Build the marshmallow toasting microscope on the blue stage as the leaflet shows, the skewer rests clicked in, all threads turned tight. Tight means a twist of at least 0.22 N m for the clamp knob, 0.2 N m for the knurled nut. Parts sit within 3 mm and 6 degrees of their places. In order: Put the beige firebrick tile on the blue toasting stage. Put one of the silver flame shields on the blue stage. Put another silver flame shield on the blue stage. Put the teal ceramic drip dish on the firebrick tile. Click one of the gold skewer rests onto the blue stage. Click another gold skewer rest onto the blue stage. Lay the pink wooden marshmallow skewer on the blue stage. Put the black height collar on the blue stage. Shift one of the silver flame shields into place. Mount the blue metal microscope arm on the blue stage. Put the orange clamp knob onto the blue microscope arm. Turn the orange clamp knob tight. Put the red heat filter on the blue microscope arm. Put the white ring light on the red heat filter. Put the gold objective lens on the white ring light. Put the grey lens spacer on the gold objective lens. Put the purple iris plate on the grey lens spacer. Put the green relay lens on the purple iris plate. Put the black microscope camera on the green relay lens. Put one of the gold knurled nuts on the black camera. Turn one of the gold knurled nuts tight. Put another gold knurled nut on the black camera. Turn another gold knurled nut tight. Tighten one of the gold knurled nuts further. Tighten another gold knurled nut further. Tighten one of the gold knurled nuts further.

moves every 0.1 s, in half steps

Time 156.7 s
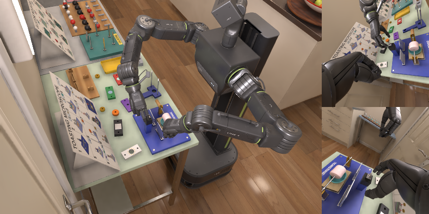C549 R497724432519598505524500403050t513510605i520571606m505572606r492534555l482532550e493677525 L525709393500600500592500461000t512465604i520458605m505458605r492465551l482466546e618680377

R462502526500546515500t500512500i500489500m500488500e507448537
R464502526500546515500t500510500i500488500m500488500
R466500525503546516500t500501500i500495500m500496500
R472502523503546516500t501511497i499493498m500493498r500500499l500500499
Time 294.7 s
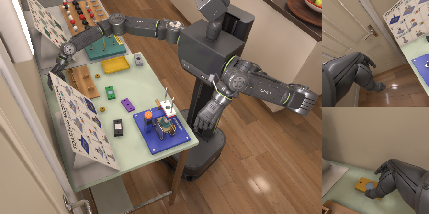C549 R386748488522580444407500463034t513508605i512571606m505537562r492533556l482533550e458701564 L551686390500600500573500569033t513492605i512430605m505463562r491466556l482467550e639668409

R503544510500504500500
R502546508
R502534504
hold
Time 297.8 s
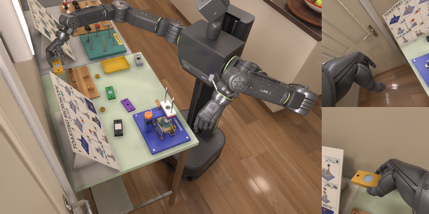C549 R397705486521580443406500465022t513516604i513563606m505538553r491534548l482534543e461685572 L551686390500600500573500569033t513492605i512430605m505463562r491466556l482467550e639668409

R631456458498498498500e518486539
R639468454
R643474454496496498500
R645478452
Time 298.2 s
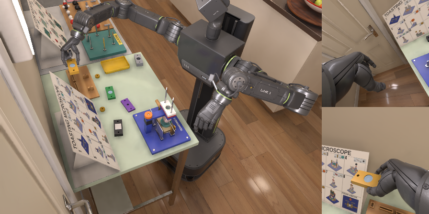C549 R417699478521579443406500465022t513516604i513563606m505538553r492535547l482535543e464683577 L551686390500600500573500569033t513492605i512430605m505463562r491466556l482468550e639668409

R645478452
R645478452498496498500
R645480452498496498500e499474484
R645480452e497468476
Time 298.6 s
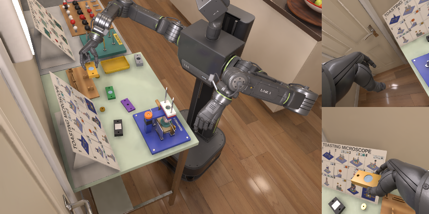C549 R440696471522578442407499464022t513516604i513563606m505538553r492535547l482535543e464681577 L551686390500600500573500569033t513492605i512430605m505463562r491466556l482468550e639668409

R645480452498496498500e496462466
R643480454e495458456
R643478454496496498500e495454446
R643478454e498446436
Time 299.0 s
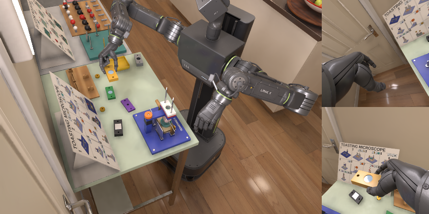C549 R462692463523578441407500463022t513516604i513563606m505538553r492535547l482535543e464675571 L551686390500600500573500569033t513492605i512430605m505463562r491466556l482467550e639668409

R643478454e500440426
R643480454498498498500e507434416
R643478454498498498500e513430409
R643480454498496498500e522428401
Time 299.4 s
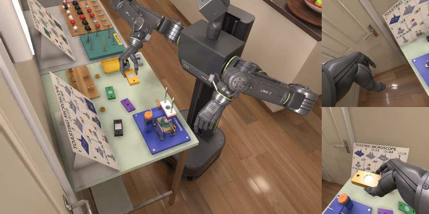C549 R484689455524577440408500462022t513516604i513563606m505538553r492535547l482535543e464665559 L551686390500600500573500569033t513492605i512430605m505463562r491466556l482468550e639668409

R643478454496496498500e534422398
R641478454e552410401
R639482456e566410402
R639490456498498498500e582410407
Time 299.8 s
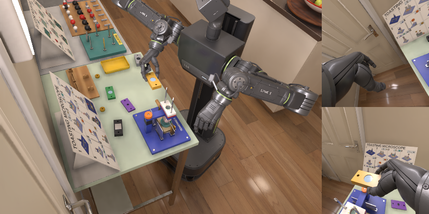C549 R507686447526576440408500461022t513516604i513563606m505538553r492535547l482535543e471651543 L551686389500600500573500569033t513492605i512430605m505463562r491466556l482467550e639668409

R616510465498498498500e577428418
R582538477e556456435
R545548489
R518538497
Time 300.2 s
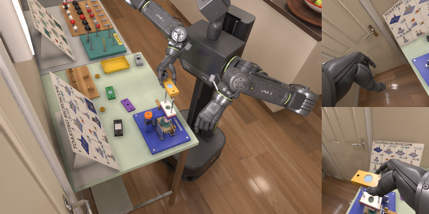C549 R522690442526575439408500460022t513516604i513563606m505538553r492535547l482535543e481642531 L551686389500600500573500569033t513492605i512430605m505463562r491466556l482467550e639668409

hold
hold
hold
hold
